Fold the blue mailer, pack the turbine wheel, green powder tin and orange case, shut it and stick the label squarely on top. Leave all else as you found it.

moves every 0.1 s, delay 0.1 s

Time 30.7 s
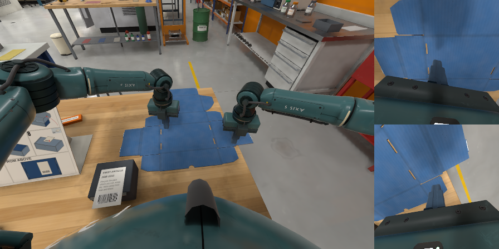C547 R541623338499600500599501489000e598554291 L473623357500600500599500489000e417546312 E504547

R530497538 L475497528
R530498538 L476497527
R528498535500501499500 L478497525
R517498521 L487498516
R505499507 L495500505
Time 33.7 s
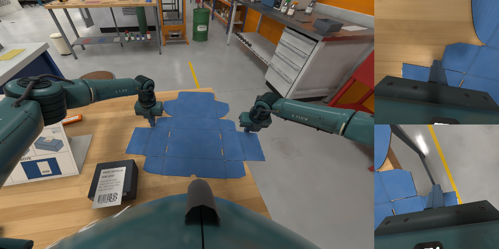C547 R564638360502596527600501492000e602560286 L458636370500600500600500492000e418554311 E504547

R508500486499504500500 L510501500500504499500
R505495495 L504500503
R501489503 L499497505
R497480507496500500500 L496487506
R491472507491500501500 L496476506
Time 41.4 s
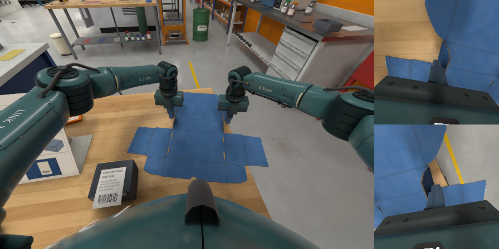C547 R541624364499600501599501489000e578556301 L477624372500600500599500489000e433550314 E504547

R521497463 L472497469
R516498455 L475498460
R512501453 L478500458
R508504453e530496478 L482503457e466490485
R505506452 L484506455
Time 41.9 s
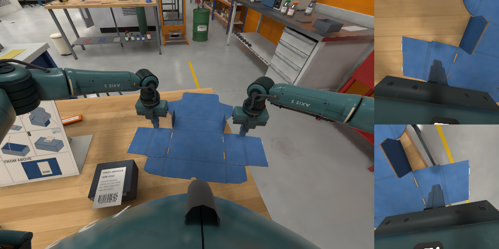C547 R551624342499600501599501489000e600554290 L463623354500600501599500489000e409545309 E504547

R503506452 L486506454
R503507451 L486506454
R504507452 L486506455
R504506456 L487506458
R502504473 L492504474
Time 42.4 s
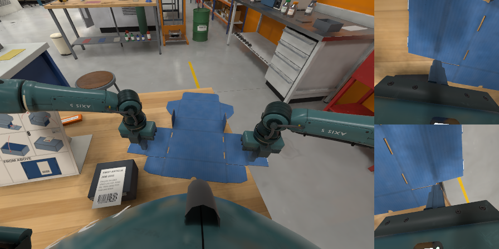C547 R553627316500600501599501489000e613553277 L455626330500600501599500489000e392542300 E504547

R500501490
L500501500
hold
R500502501 L500502500499500500500
R499513501 L499513500
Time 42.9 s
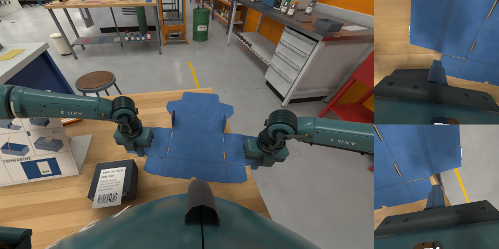C547 R553627312500600500599500489000e615554274 L453627325500600500599500489000e389543297 E504547

R498524500 L499523500
R498523500 L499522500
R499516500 L500515500
R500507500 L500508500
hold
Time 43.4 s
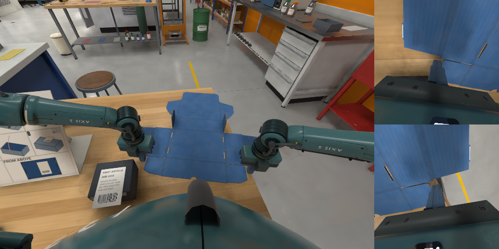C547 R552636312500600500599500489000e614558275 L453636325500600500599500489000e391547298 E504547

hold
R497502500 L503501500
R494501500 L506500500
R491501501 L508500500500500500500
R491500501 L507499500
R491496501 L507496500e505494504
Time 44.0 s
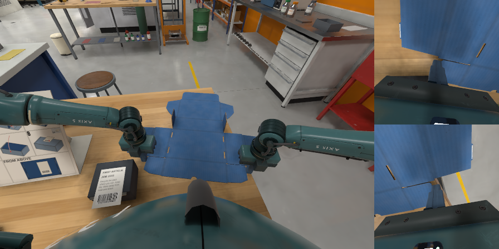C547 R551636312501600500599499488000e613558276 L455636325499600500599501489000e392548299 E504547

R491491501 L508490500e502493502
R489483501 L511483499e501493501
R486479501 L514479498e500490501
R483478502 L516478498
R483481502 L516481498
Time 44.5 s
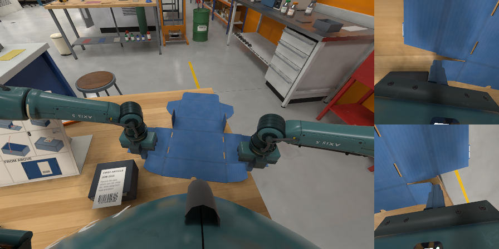C547 R549629312502600500599498488000e612555279 L457629325498600500599502489000e393543301 E504547

R495492501501500503500 L505493499500500497500
R509506499501500504500 L491507500500500496500
R515515498501500507500 L485515501499500493500
R514517498501500509500 L486517501499500491500
R509519499501500510500e512503481 L492519501499500490500
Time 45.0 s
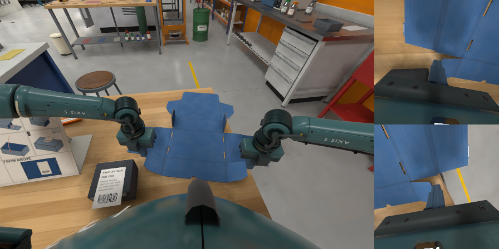C547 R551629312494600501599506489000e616556272 L454629325506600499599494489000e387545295 E504547

R503519500501500510500e508504486 L497519500499499490500
R500512500501500507500e504503492 L499512500500499493500
R500504500
hold
L500500500
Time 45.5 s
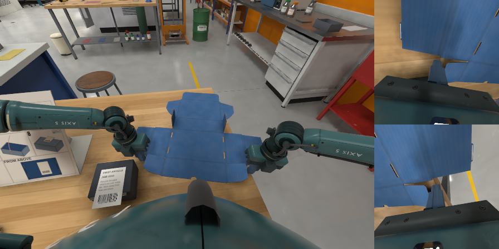C547 R552635312482598502598518489000e619557268 L453635325517598499598483489000e384548292 E504547

R499500500 L501500500
R494501500500500502500 L506501500499500498500
R489500501500500504500 L511500500499500496500
R486492502500500505500 L513492499499500496500
R485483502501500504500 L515483498500501496500
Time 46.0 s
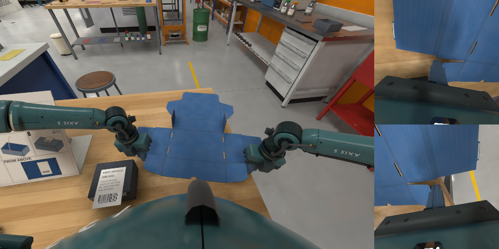C547 R549634312479598502597522488000e618557268 L456634325521598497597479490000e385549293 E504547

R480480503501500503500 L520480498500501496500
R476483503 L524484497
R472488504500500501500 L527488497500500500500
R475489504500500498500 L525489498500500503500
R475491503500500494500 L525491498501500506500
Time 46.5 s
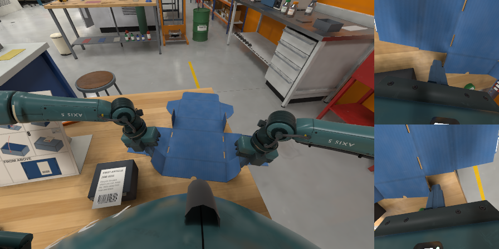C547 R539626313477597502597523489000e615556273 L467626324523597497597477489000e388546296 E504547

R474495503499500491500 L525496498501500509500e534491524
R474503503499500489500e467499534 L525503498501500511500e539494523
R476509503499500489500 L524509498501500511500e539500521
R479515502499500491500 L521516497501500509500
R483519502500500493500 L516520498501500507500
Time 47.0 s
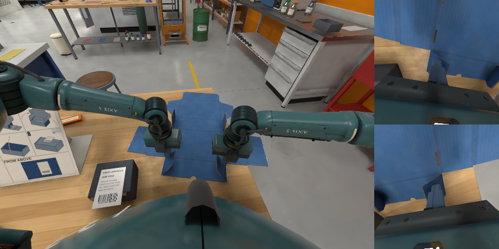C547 R526627315495600500599505489000e600556290 L480627323505600499599495489000e406544308 E504547

R489519501500500496500 L510518499501500504500
R494515500 L505515499
R498508500 L502509500
hold
hold
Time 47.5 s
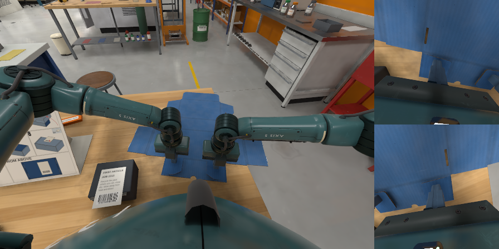C547 R522634315500600501599500489000e591561295 L484634322500600500599500489000e416548312 E504547

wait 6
R501500500 L499500500
R507489499 L494489501
R515476498 L486476501
R523474497 L477474502
R529481497500501500510 L472481504
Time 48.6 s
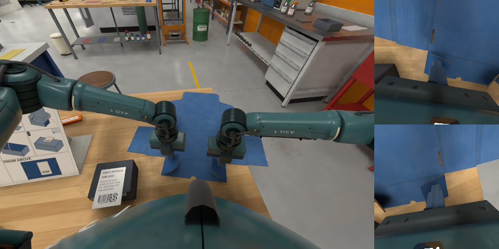C547 R527626314499600500599501489000e597556292 L478626323500600500599500489000e409543309 E504547

R534491496500504500507 L473490510
R534498493499509500518 L480497517
R529502491499518500500 L496500529
R522504491500526499526 L511501538500500500514
R513505494500529499500 L517502531
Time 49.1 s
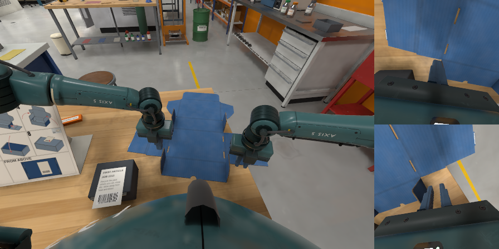C547 R543624311500600500593500463025e610554280 L472624335500600500599500489000e406543308 E504547

R505503498500528500523 L516503518500500500529
R500502499501528500500 L516503511e518499507
R499503499501528500522e500501500 L516503508500500500527e519500506
R499504499500528500500 L518503506
R499504500500527500522 L518504505501500500524
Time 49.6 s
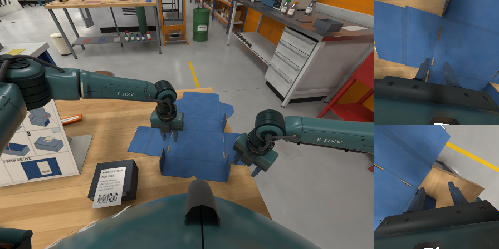C547 R544626310500600500561500421064e611556279 L482625342500600499599500489044e417544312 E504547

R499504499500527500500 L518504505
R498503499501528500521 L518503506500500500522
R497504500501528500500 L518504505
R497504500500528500521 L517505504500500500522
R497503500500527500500 L514508503501500501500
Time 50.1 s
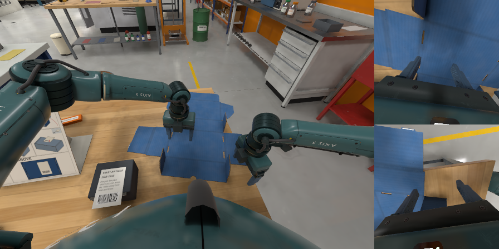C547 R543628309500600500513500401103e610559279 L491627344500600500599500489084e427547314 E504547

R495503501500525500500 L511510501501500501521
R487505502500515500500 L509512500500500502500
R479507503500505500500 L507512499
R475507505 L504508499
R475505506501500500500
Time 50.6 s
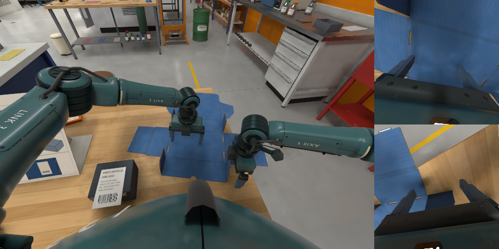C547 R537631311500600500488500401109e606562282 L496633344497600500599502489105e433550314 E504547

R484503503
hold
hold
R500500500
L500501501
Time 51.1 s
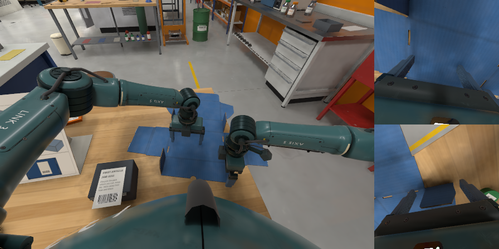C547 R531632312501600501488501401109e600565287 L496633344498600500599502489105e433551314 E504547

R500500502 L500505502
R500500504 L501510502500501500500
R500500505 L500512501
R500500505 L500511500
R500500504 L499512500
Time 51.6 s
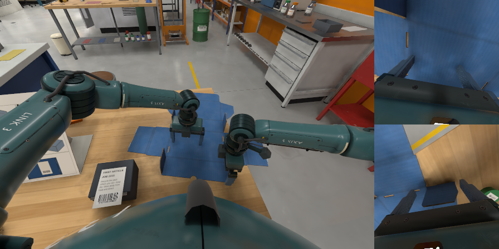C547 R531632314501600501488501401109e600565287 L496635345499600500599501488104e434552315 E504547

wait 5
R501501502
hold
hold
hold
R501496504 L499514500
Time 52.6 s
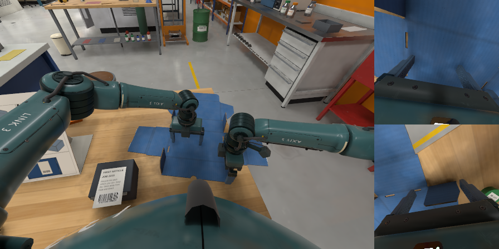C547 R531632314500600501489501401109e600565288 L496635345500600500599500488104e433553315 E504547

R501491507 L499517500
R501488509502501500500
R501486509
R502484512502500500500e501489503
R502482516503500500500e500487504
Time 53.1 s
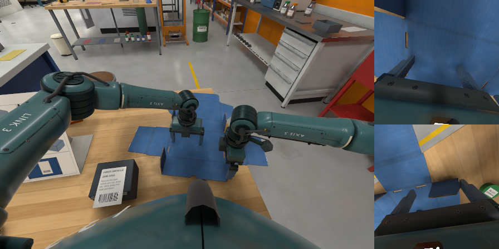C547 R532626317500600503488503401109e600562289 L496635346500600500599500488104e433553315 E504547

R503481521504500499500
R503482524504500499500
R503485528505500500500
R504488532505500500500
R505494533505500499500
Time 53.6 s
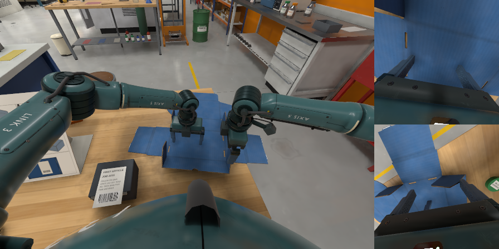C547 R533615329501600509488509401109e599555291 L497635346500600501599500489104e434553315 E504547

R505498534505500499500
R504504533505500499500
R504508530505500499500
R504511526505500500500
R504512521505500500500
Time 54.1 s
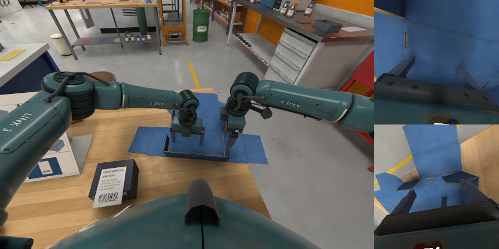C547 R534614344502599515488516402109e595555294 L497635346500600501599500489104e434553315 E504547

R502511513
hold
R501507502
R501506502500500499500
R502502507494500500500
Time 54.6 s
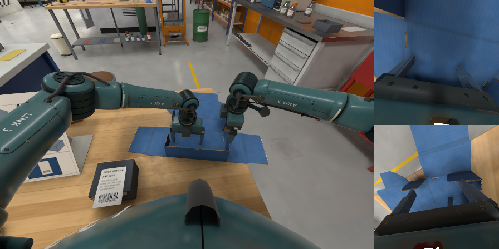C547 R535615347502599517488517402109e594555295 L497635346500600501599500489104e434553315 E504547

R503497514489499501500
R503496527491500501500
R504500537494500501500
R505503543496500501500
R505504542497500500500
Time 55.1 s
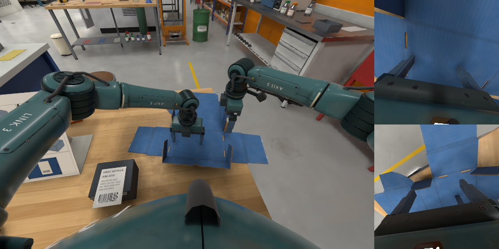C547 R536614359500600502488503401109e586554300 L497635346500600501599500489104e434553315 E504547

R503503527498500500500
R501502511
hold
hold
hold
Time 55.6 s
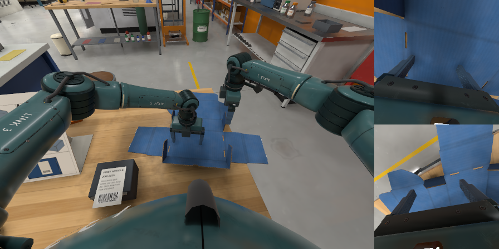C547 R537614368500600500488500401109e575554304 L497635346500600501599500489104e434553315 E504547

hold
hold
R500503502
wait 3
R500525502500499500500
R500546502500498500500
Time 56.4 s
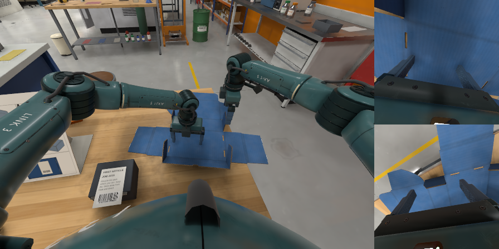C547 R537614368500600501488501401109e575554304 L497635346500600501599500489104e434553315 E504547

R499545498
R499530494500499500500
R499514492
R500501493499500500500
R500492494497500500500
